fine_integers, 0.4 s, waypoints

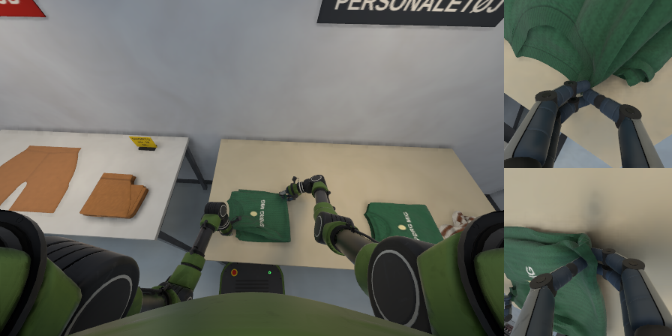R 517 -193 831, 2 33 -94, -4 -94 -33, 0, tips 0 -8 142, 12 9 145, -12 9 145. L 348 125 839, 25 -1 -97, -89 -39 -22, 0, tips 0 1 140, 12 -5 145, -12 -1 143. Base. Head 0 57. Camera 103 0 1809, 54 0 -84, 0 -100 0
51734,-19278,83120,-28018,576,-183,0,0,-787,14191,1152,926,14486,-1151,909,14491,34816,12507,83894,-24991,16578,-3250,0,0,125,14036,1152,-538,14491,-1151,-70,14321,0,0,0,13,10018

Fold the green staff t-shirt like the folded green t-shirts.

51728,-19280,83111,-28020,577,-182,0,0,1425,12936,1151,-908,13561,-1152,-871,13580,34264,12533,83373,-25004,16568,-3217,0,0,-1768,12837,1151,1465,13392,-1152,1395,13500,-1,-2,0,-12,10033
